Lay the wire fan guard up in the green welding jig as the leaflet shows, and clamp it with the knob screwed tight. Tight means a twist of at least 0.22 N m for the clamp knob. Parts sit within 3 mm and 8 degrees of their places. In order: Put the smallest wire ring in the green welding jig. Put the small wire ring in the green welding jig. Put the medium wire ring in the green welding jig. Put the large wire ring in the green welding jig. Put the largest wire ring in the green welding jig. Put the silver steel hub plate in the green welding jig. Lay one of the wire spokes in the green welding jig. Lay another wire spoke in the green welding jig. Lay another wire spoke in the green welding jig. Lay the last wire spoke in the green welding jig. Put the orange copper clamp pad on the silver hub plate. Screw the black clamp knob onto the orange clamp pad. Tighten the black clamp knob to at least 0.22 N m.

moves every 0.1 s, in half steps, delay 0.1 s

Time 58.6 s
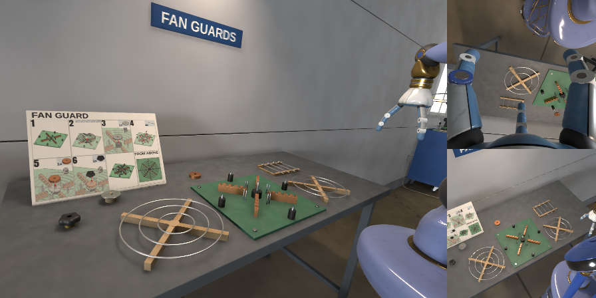C514 R663516450500600501405500469142t500418647i571541647m429541647e668459369

hold
B501504504
B505514514
B510528527
B514541539
B516550547
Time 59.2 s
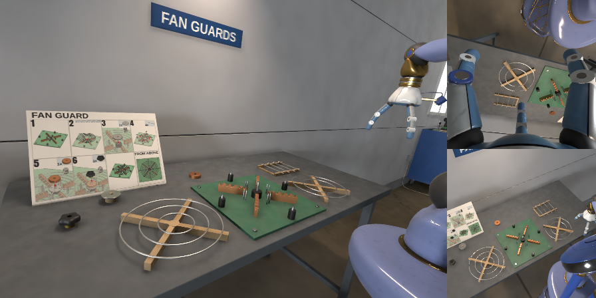C514 R650516451499600501407500463142t500418647i571541647m429541647e662459369

B518556553
B519559557
B518556554
B516550547
B513540538
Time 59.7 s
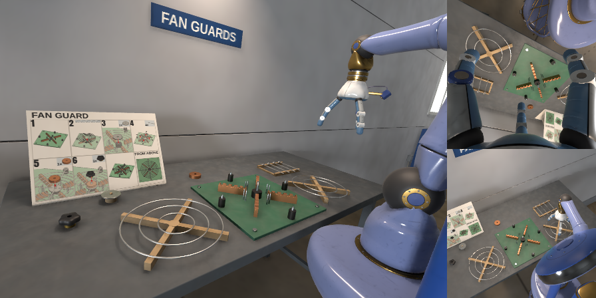C514 R607516447499600501415500448142t500418647i571541647m429541647e631459369

B509527526
B505513513
hold
hold
hold
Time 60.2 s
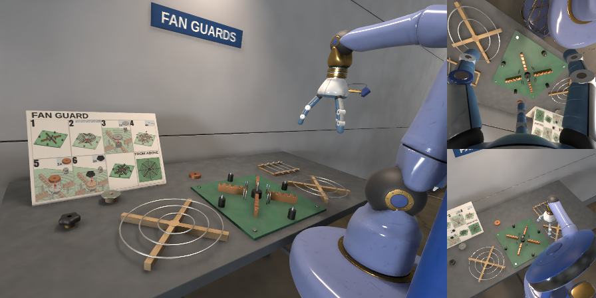C514 R588516442499600501419500441142t500418647i571541647m429541647e618459366

hold
hold
R485508495500506500500t500502500i498499500m502499500
R466516490500512500500t500508500i493496500m507496500
R448524483500520500500t500512500i490494500m510494500
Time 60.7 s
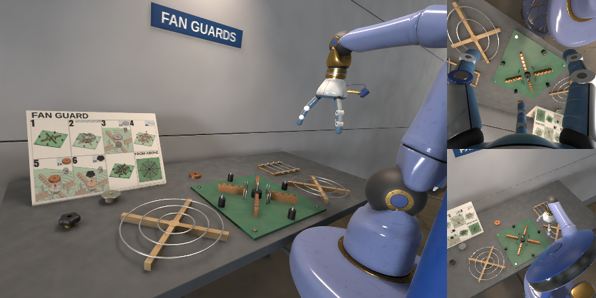C514 R586517442499600501417500444142t500419647i569540647m431540647e618459366

R438528481500524500500t500511500i491495500m509495500
R431532478500526500500t500508500i491495500m509495500
R429532478500528500500t500506500i491495500m509495500
R429532478500528502500t500505500i491495500m509495500
R429532476500528502500t500505500i491495500m509495500
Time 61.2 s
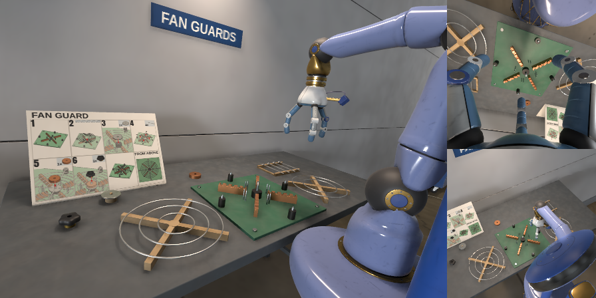C514 R569525436500600501407501464111t500435647i554531647m446531647e613458367

R429532476500526502500t500507500i491495500m509495500
R429532478500526500500t500508500i491494500m509494500
R429532478500526502500t500508500i491494500m510494500
R429532478500528502500t500508500i490494500m510494500
R429532476500528502500t500508500i490494500m510494500
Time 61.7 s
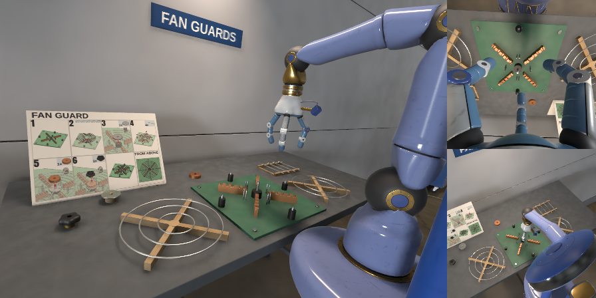C514 R550533430500600501401500488083t500445647i541523647m459523647e605458370

R429532478500526502500t500508500i489494500m511494500
R429532478500526502500t500510500i489494500m511494500
R429532478500526502500t500512499i488494499m511494499
R429532478500528500500t500512499i488494499m512493499
R429532478500528500500t500513500i493496500m507496500
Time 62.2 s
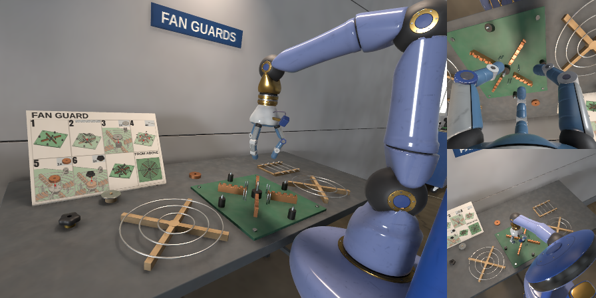C514 R531542424500600501401500512049t500461647i525515647m474515647e594458374

R429532478500526502500t500512500i496497500
R429532478500526502500t500511500i497498500m503498500
R431532478500526502500t500503499i494497498m506497498
R429532478500528502500t500511495i481489491m519489491
R429532478500528502500t500504500i499500500m501500500
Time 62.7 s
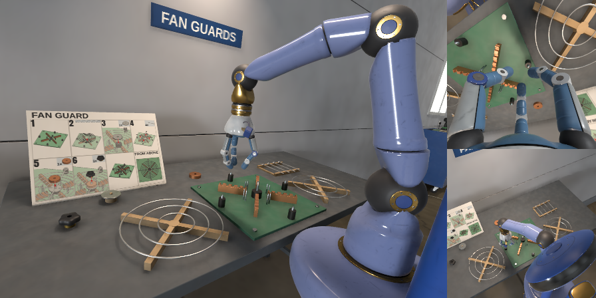C514 R513551418501600501407501537026t500475646i517510646m483510646e579461378

R429532478500526502500t500507498i494496497m506496497
R429532478500526502500t500513495i488493492m513493492
R429532478500528502500t500497501i505503502m495503502e440526496
R429532478500528502500t500495504i510506505m490506505e440528492
R429532478500526502500t500492505
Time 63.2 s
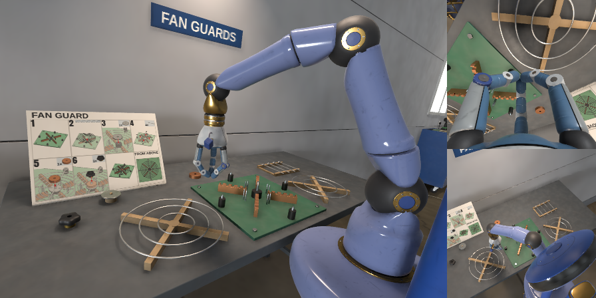C514 R494559412501600500419501559008t500485643i509505642m491505642e563467379

R429532478500526502500
R431532480500528502500
R442528482500528502500
R453526486500528502500
R455536486500520502500
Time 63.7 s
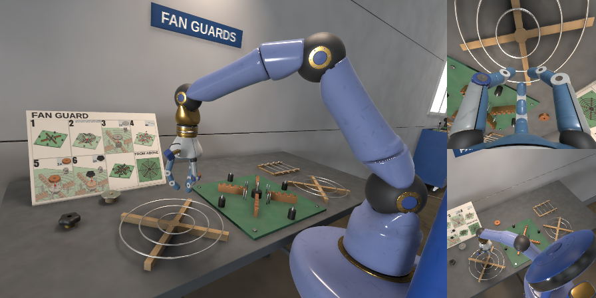C514 R477567407501600500436501577024t500480647i517510646m483510647e548476378

R455550486
R464552490
R477542494
R491522497
R498508498
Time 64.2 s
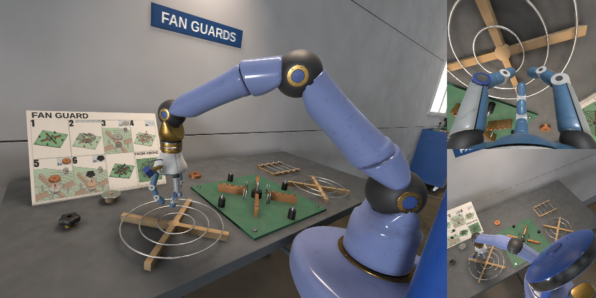C514 R468578404501600500441500581024t500480647i517510646m483510647e538485378

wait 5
R500498500
hold
hold
hold
R500514500
R502528500
